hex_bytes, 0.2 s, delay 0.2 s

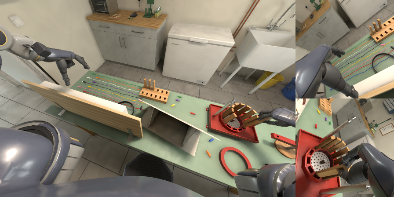R 639 513 225, 7 95 31, -64 -19 74, 6, tips 15 35 124, 23 57 126, 5 57 125, -10 43 56, -22 42 51. L -319 297 351, 0 100 0, -33 0 -95, 96, tips 15 12 123, 23 -106 124, 6 -106 125, -10 -40 66, -21 -39 60. Base. Camera 1470, 0 81 59, 100 0 0

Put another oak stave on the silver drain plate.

80180180C8247FC7D9FFF800800800800800800800800800800800800800800800800800800800800800000800800800800800800800800800800800800800800800800800800
